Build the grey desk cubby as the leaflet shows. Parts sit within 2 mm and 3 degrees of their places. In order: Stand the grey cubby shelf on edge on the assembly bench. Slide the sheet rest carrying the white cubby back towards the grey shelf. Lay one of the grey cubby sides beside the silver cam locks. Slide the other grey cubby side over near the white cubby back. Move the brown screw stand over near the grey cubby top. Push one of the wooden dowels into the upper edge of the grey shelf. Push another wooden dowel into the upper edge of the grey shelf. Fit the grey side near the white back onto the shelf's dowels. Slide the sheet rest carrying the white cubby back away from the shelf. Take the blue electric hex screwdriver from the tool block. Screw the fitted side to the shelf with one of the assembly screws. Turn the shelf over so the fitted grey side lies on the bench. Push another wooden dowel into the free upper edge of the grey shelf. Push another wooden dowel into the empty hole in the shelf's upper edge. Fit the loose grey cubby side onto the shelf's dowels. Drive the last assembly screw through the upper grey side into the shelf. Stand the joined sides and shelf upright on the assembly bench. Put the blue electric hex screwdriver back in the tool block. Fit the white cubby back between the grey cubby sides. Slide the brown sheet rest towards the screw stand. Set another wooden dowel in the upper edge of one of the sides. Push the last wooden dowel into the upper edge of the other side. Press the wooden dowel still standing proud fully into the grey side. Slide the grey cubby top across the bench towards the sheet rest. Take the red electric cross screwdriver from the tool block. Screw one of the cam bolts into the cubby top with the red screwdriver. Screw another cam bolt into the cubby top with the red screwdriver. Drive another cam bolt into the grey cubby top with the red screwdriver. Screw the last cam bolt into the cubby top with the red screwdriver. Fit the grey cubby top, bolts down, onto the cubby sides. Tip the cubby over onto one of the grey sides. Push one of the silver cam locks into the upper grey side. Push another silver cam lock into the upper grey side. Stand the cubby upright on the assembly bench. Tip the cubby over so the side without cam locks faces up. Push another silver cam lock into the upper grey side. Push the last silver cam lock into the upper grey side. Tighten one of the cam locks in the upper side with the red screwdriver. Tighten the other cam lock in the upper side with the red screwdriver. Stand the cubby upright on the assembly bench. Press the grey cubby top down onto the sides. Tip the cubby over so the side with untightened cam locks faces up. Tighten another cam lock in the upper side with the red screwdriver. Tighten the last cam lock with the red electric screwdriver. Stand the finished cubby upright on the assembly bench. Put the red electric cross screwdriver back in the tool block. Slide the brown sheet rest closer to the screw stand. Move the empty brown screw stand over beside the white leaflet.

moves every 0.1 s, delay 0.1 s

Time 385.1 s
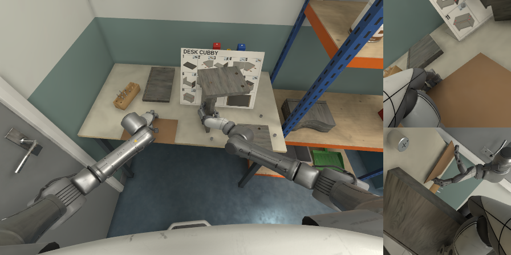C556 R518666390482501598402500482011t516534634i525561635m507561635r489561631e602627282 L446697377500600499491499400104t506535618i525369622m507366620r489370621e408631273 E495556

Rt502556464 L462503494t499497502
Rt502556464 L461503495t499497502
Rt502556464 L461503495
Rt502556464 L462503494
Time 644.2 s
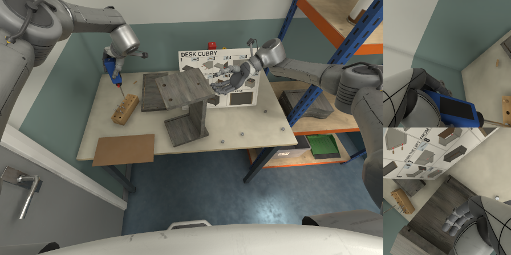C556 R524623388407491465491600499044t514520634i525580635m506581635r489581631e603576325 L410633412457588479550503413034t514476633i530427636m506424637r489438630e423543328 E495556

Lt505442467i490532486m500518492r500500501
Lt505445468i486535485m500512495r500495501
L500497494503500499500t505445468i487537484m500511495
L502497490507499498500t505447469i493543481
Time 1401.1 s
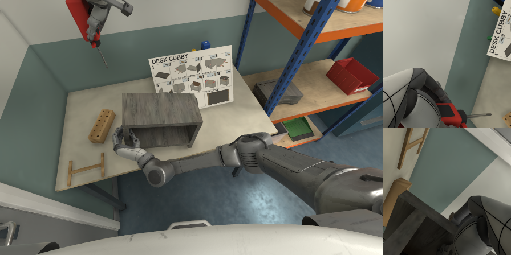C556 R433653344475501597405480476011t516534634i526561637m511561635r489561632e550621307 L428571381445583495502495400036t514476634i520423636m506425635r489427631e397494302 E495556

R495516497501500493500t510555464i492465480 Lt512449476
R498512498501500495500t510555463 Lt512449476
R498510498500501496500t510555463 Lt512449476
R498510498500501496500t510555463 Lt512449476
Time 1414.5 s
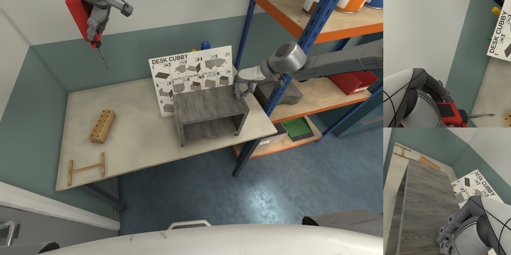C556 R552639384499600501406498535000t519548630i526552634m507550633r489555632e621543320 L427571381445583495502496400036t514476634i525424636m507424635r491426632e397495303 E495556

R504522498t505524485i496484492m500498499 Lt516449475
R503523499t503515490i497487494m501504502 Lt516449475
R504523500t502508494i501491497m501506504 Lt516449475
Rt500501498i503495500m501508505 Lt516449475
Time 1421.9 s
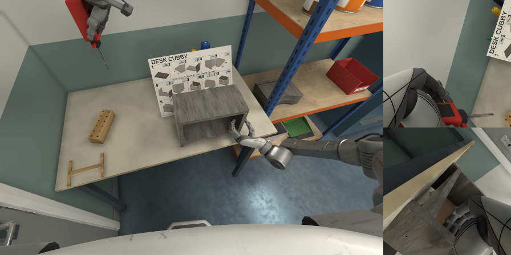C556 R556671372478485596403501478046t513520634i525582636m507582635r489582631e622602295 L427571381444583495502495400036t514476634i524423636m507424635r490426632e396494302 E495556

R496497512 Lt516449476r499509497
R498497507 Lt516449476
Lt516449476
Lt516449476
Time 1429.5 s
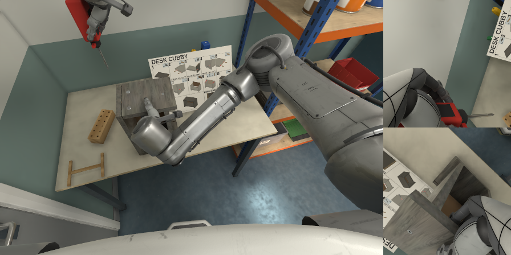C556 R461622355464500593500600500011t516535634i526561637m502562635r488563631e548568339 L427571381445583495502495400036t514476634i524423636m507424635r490426632e397494302 E495556

Rt508556463 L506500490500502500500t516444469i498536485m499516494r500510497
Rt508556463 L513503479500505501500t516443468i496537484
Rt508556463 L518505471501507501500t516443468
Rt508556463 L520505468501508501500t515443468i501536485
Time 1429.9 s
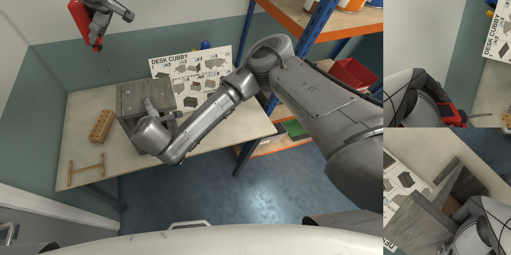C556 R461622355464500593500600500011t516535634i526561637m502562635r488563631e548568339 L431573376444583498497495400036t514476633i523424636m506425635r490426631e396494301 E495556

Rt508556463m503480489 L521506466500509501500t516443468i497537484
Rt508556463 L521507466500509501500t516443468i498536485
Rt508556463m501481490r500494498 L520507467500509500500t515443468i503535486
Rt508556463m497484492 L520506468500509500500t515443468
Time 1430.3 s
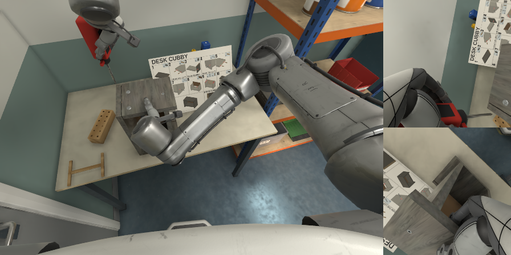C556 R461622355464500593500600500011t516535634i526561637m510562635r489563631e548568339 L439576364443582506485497401036t514476633i522423636m506425635r490427631e396491299 E495556

Rt508556463 L519506469500508501500t515443468
Rt508556463 L517506472500507501500t515443468i506533488m502516494r500508498
Rt508556462m496483491r501493498 L514506477500506500500t515443468e506498502
Rt508556463 L509506483500505499500t515443468i502535486e503499501
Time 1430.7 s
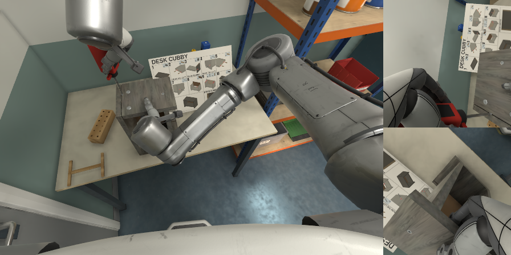C556 R461622355464500593500600500011t516535634i526562637m509563635r488563631e549568339 L446579352444582513473497404035t514476633i523423636m506425635r490426631e397490299 E495556

Rt508556463 L505503489t515443468i496537484m499516494
Rt508556463m499482491r500492497 L502500495500501500500t516443468i492537484
Rt508556462m500482490 L501499498t516442468i489535484r499512496
Rt509556462 Lt516442467i493536484
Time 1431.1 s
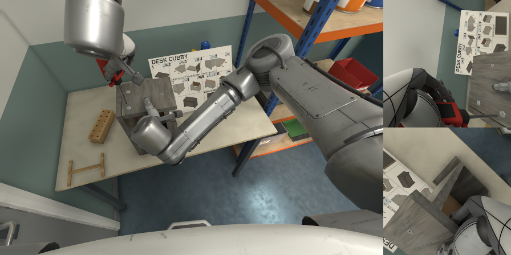C556 R461622356464500593500600500011t516535634i526562637m507563636r488563632e549568339 L448581349445582516470498405035t514476634i527425635m507425635r490424632e398489299 E495556

Rt509556463m497483491 Lt516442468i495535485
Rt509556463 Lt516442468
Rt509556462 L502498498t516442468r500510497
Rt509556463m499482491 L503498498t516442468
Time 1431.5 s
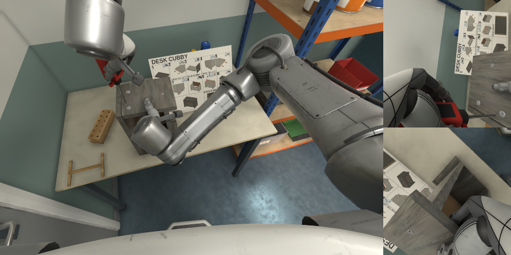C556 R461622355464500593500600500011t516535634i526562637m505563635r488563632e549568339 L448581349445582516470498405035t514476634i525425635m507425635r489425631e398489299 E495556

Rt509556462m501482490 Lt516442468
Rt509556462 L502498499t515442468
Rt509556463 Lt515442468
Rt509556463m494483492 Lt515442468
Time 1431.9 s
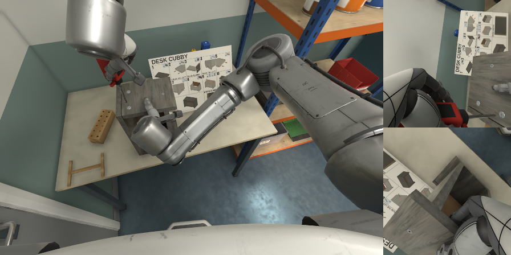C556 R461622355464500593500600500011t516535634i526561637m511562635r488563632e549568339 L448581349445582515470498405035t514476634i525425635m506425635r489425631e398489299 E495556

Rt509556463 L501499498501500500500t515442468
Rt509556462m496483491 L500502497502500499500t515442468
Rt509556462m500482490 L500505495502501499500t515442468
Rt509556462 L500506496t515442468
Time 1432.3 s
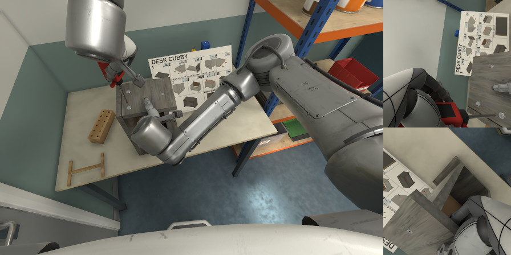C556 R461622355464500593500600500011t516535634i526562637m507563636r488563632e548568339 L448582349446582517470499405035t514476634i525425635m506425635r489425631e398490300 E495556

Rt509556463 L500506497501500500500t515442468
Rt509556462 L501504498t515442468
Rt509556462 L501503498t515442468
Rt509556462 Lt515442468
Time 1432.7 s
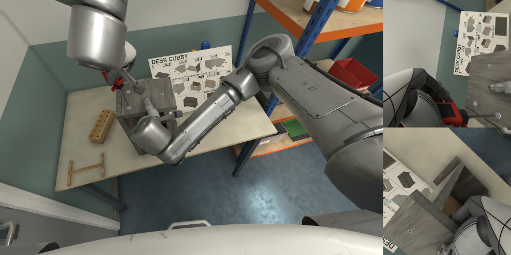C556 R461622355464500593500600500011t516535634i526561637m502562635r488563632e548568339 L448585348446582518469500405035t514476634i525425635m506425635r489425631e398491301 E495556

Rt509556462 L501500498t515442468
Rt509556462 Lt515442468
Rt509556462m504482490 L501499499t515442468
Rt509556462 Lt515442468
Rt509556462i491461476 Lt515442468
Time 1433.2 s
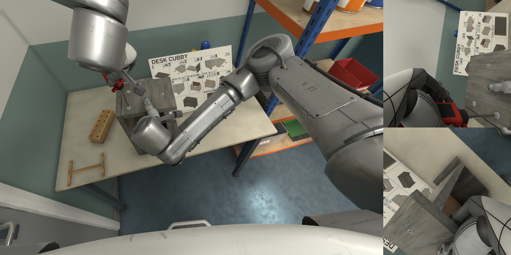C556 R461622355464500593500600500011t516535634i526562637m504562635r488563632e548568339 L448585348446582518469500405035t514476634i525425635m506425635r489425631e398492301 E495556

Rt509556463m497484492 Lt515442468
Rt509556462m495484492 Lt515442468
Rt509556463i491461477 Lt515442468
Rt509556462 L500499498t515442468
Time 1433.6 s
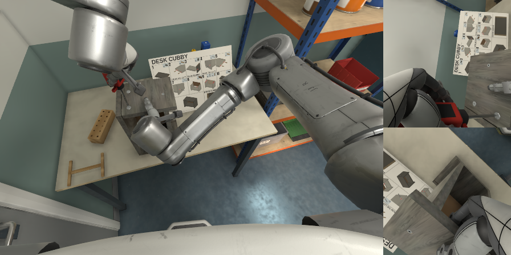C556 R461622355464500593500600500011t516535634i526561637m509562635r488563632e549568339 L448585349446582518469500405035t514476634i525425635m506425635r489425631e398492301 E495556

Rt509556462m499483491 L500499498499500500500t515442468
Rt509556462 Lt515442468
Rt509556462 L501499498t515442468
Rt509556462 L501500498t515442468
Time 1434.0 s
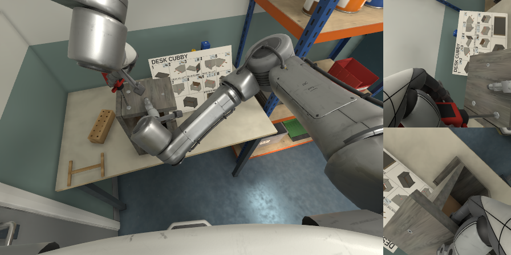C556 R461622355464500593500600500011t516535634i526562637m505562635r488563632e548568339 L448586348446582517469500405035t514476634i525425635m506425635r489425631e398492301 E495556

Rt509556462 L501501498t515442468
Rt509556462 Lt515442468
Rt509556462 L501500498t515442468
Rt509556462 L501500498t515442468
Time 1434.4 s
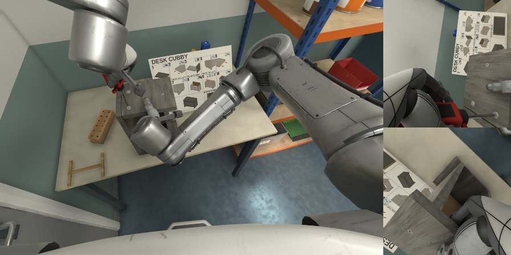C556 R461622355464500593500600500011t516535634i526562637m505562635r488563632e548568339 L448586348446582517469500405035t514476634i525425635m506425635r489425631e398492302 E495556

Rt509556462 Lt515442468
Rt509556462 L501500499t515442468
Rt509556462 Lt515442468
Rt509556462 Lt515442468
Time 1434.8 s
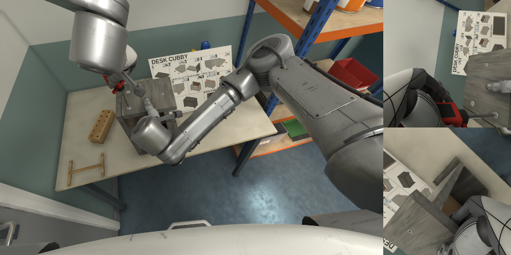C556 R461622355464500593500600500011t516535634i526562637m505562635r488563632e548568339 L448587348446582517469500405035t514476634i525425635m506425635r489425631e398493302 E495556

Rt509556462i491461476 Lt515442468
Rt509556462 Lt515442468
Rt509556462 Lt515442468
Rt509556462 L500502499t515442468
Rt509556462r500493498 L500505499t515442468
Rt509556462 L500506498t515442468
Rt509556462 L500507499t515442468
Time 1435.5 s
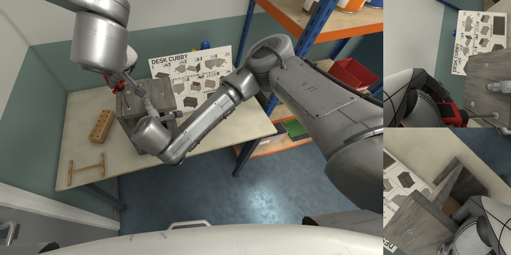C556 R461622355464500593500600500011t516535634i526562637m505563635r488563632e548568339 L448587349446582517469500405035t514476634i525425635m506425634r489425631e398493303 E495556

Rt509555462r501492497 L499507500t514442468
Rt509555462 L499508500t508443470i497534485r500508498
Rt509555462 Lt508443470
Rt509555462 L498509500t508444470m500516494
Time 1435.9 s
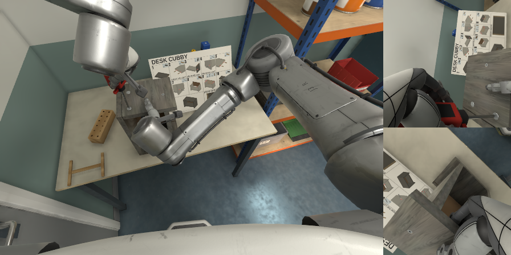C556 R461622356464500593500600500011t516535634i526562637m505563635r488563632e548568340 L448587349445582517469499405035t514476634i525425635m506425634r489425631e399493304 E495556

Rt509555463 Lt508443470i495534486
Rt509555463 Lt508444471
Rt509555463 Lt508444471
Rt509555463 Lt508444470
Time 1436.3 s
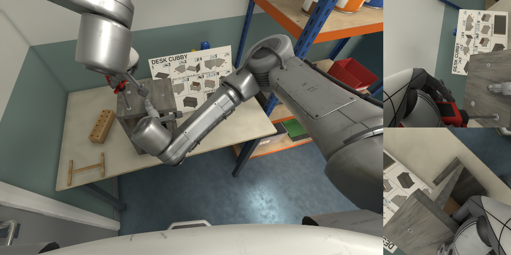C556 R461622356464500593500600500011t516535634i526562637m505563635r489563632e548568340 L448587350445582517471500404035t514476633i530425635m507425634r489425631e399493305 E495556

Rt509555463 Lt508443470i491533486
Rt509555463 L497509498t508443470
Rt509555463 Lt508444470
Rt509555463 Lt508444471
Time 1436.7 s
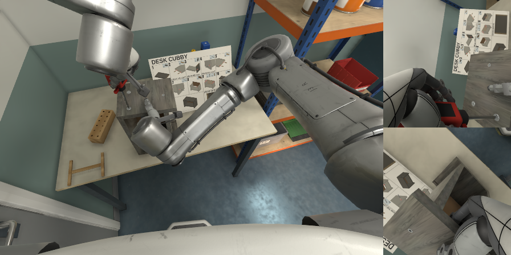C556 R461622356464500593500600500011t516535634i526562637m505563635r489563632e548568340 L448587350445582517471500404035t514476633i528425635m507425634r489425631e399493305 E495556

Rt509555463 L498509499t508444471
Rt509555463 Lt508444471
Rt509555463 Lt508444471
Rt509555463 Lt508444471
Rt509555463 L497510499t508444471
Rt509555463 Lt508444471
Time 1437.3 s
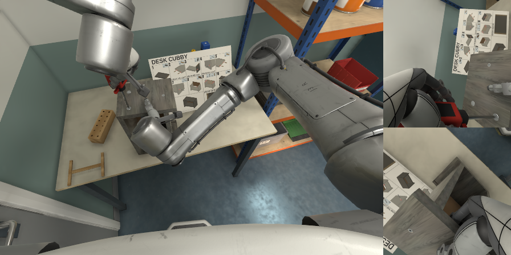C556 R461622356464500593500600500011t516535634i526562637m505563635r489563632e548568340 L448587349445582517471500404035t514476633i528425635m507425634r489425631e399493305 E495556

Rt509555463 Lt508444471
Rt509555463r500491497 Lt508444471
Rt509555463 Lt508444471
Rt509555463m500483492 Lt508444471
Rt509555463 Lt508444471
Rt509555463 Lt508444471
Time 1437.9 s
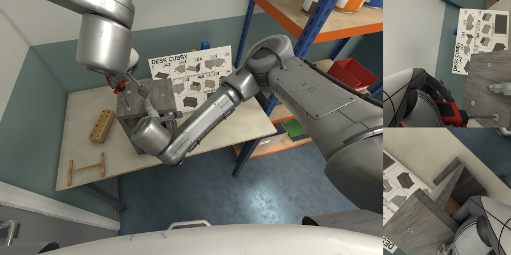C556 R461622356464500593500600500011t516535634i526562637m506563636r488563632e548568340 L448587349445582517471500404035t514476633i528425635m506425634r489425631e399493305 E495556

Rt509555463 Lt508444471
Rt509555463r501490496 L498509499t508444471
Rt509555463 L498505499t508444471
Rt509555463 L497499500t508444471
Rt509555463 L496495503500503499500t508444471
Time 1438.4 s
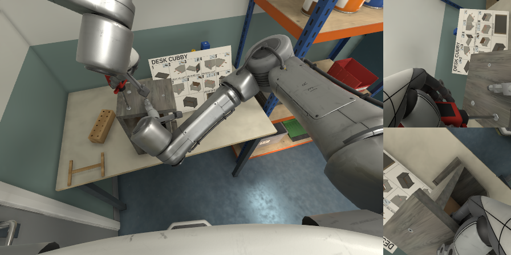C556 R461622356464500593500600500011t516535634i526562637m506563636r489563632e548568340 L448587349445582517471500404035t514476633i528425635m507425634r489425631e399493305 E495556

Rt509555463 L496491506t508444471
Rt509555463 L495487514501503498500t508444470
Rt509555463 L494484524501503498500t508444470r499510497
Rt509555463 L492489531501503498500t508444471
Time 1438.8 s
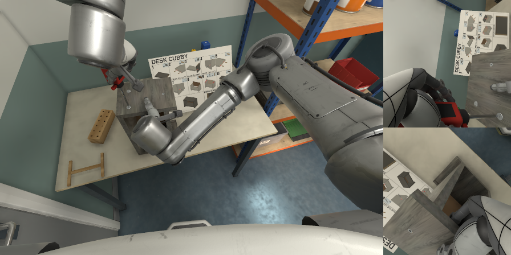C556 R461622356464500593500600500011t516535634i526562637m506563636r489563632e549568339 L447584352447583518468501405035t514476633i529425635m507424635r489424632e396492300 E495556

Rt509555463 L492496532t508444471
Rt509555463 L494501528t508444471
Rt509555463 L497502521t508444470
Rt509555463 L499501511t509444470
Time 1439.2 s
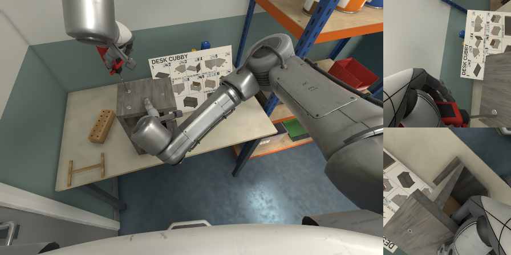C556 R461622355464500593500600500011t516535634i526562637m506563636r489563632e549568339 L443583365449583520466501406035t514476633i529425635m507425635r489424631e393495300 E495556

Rt509555463 Lt509444470
Rt509555463 Lt509444470
Rt509555463 Lt509444470
Rt509555463 Lt509444470
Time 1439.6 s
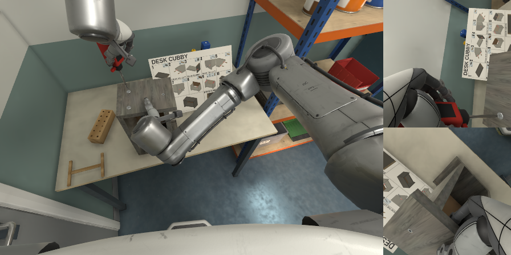C556 R461622355464500593500600500011t516535634i526562637m506563636r489563632e549568339 L443583368449583520466502406035t514476633i529425635m507425635r489424631e393496300 E495556

Rt509555463 Lt509444470
Rt509555463 L503501498501499502500t509444470
Rt509555463 L505503498503498503500t509444470
Rt509555463 L504504498502498503500t509444470
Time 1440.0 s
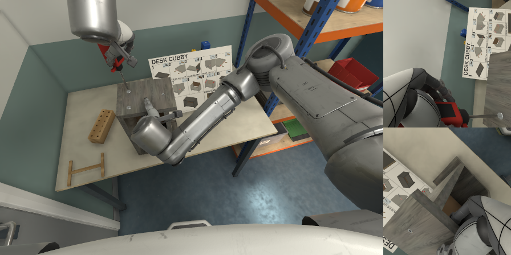C556 R461622355464500593500600500011t516535634i526562637m506563636r489563632e549568339 L443584368447582521467502406035t514476633i529425635m507425635r489424631e393496301 E495556

Rt509555463 L503503498t509444470
Rt509555463 L501501498t509444470
Rt509555463 L500500498t509444470
Rt509555463r500491496 L500500498t509444470
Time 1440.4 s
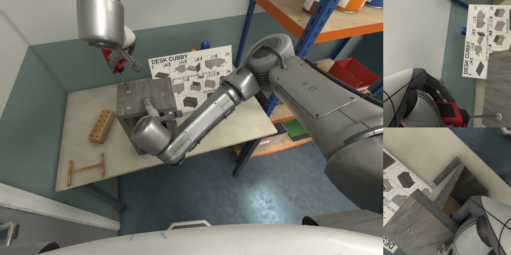C556 R461622355464500593500600500011t516535634i526562637m506563636r489563632e548568339 L443585368446581521468503405035t514476633i529425635m507425635r489424631e396496303 E495556

Rt509555463 L501500498t509444470
Rt509555463 L502500498t509444470
Rt509555463 L501500499t509444470
Rt509555463 L501500499t509444471
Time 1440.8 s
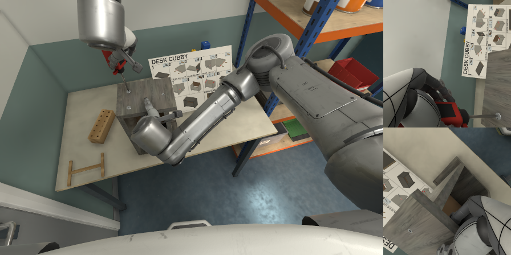C556 R461622355464500593500600500011t516535634i526562637m506563636r488563632e549568339 L444586368446581521468503405035t514476633i529425635m507425635r489424631e396497303 E495556

Rt509555463 L501500498t509444471
Rt509555463 L501500498t509444470r500510497
Rt509555463 L501500498t509443470
Rt509555463 L501501499t509443470
Rt509555463 Lt509444470
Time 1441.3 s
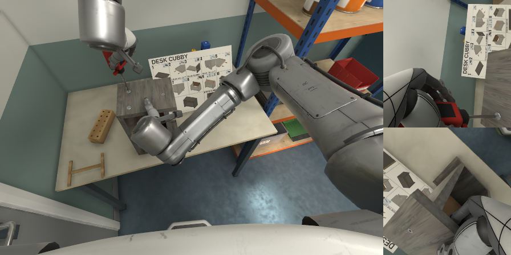C556 R461622355464500593500600500011t516535634i526562637m506563636r488563632e549568339 L443586368446581521468503405035t514476633i529425635m507425635r489424631e396497304 E495556

Rt509555463 Lt509443470
Rt509555463 Lt510443470
Rt509555463 Lt510443470i492534486
Rt509555463 Lt510443470
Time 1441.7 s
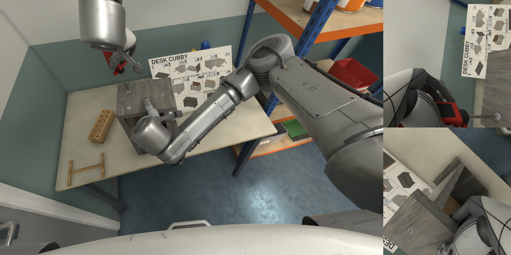C556 R461622356464500593500600500011t516535634i526562637m506563636r488563632e548568339 L444586368445581521468503405035t514476633i529425635m507425635r489424631e396497304 E495556

Rt509555463 Lt510443470
Rt509555463 Lt510443470i490533486
Rt509555463 L501500498t510443470r499510497
Rt509555463 Lt510443470
